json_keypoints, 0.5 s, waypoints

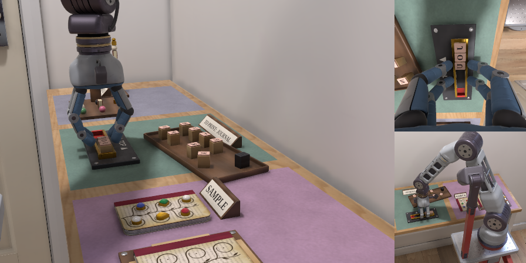R 575 344 33, 0 -1 -100, -100 0 0, 27, tips 18 -21 147, 18 22 146, -18 21 147, -18 -21 147. Camera 488 -463 288, 31 90 -30, 95 -33 -1
{"arm": {"points": [575.2, 345.2, 153.5, 598.9, 344.0, 33.5, 551.8, 343.8, 33.5], "thumb": [18.5, -21.5, 146.7], "index": [18.4, 21.6, 146.3], "middle": [-18.4, 21.3, 146.7], "ring": [-18.4, -21.1, 146.7]}}

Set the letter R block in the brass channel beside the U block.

{"arm": {"points": [592.4, 348.3, 176.8, 615.5, 348.4, 56.7, 568.6, 347.4, 56.8], "thumb": [18.5, -21.8, 146.8], "index": [18.4, 21.3, 146.1], "middle": [-18.4, 20.7, 146.8], "ring": [-18.4, -20.5, 147.1]}}
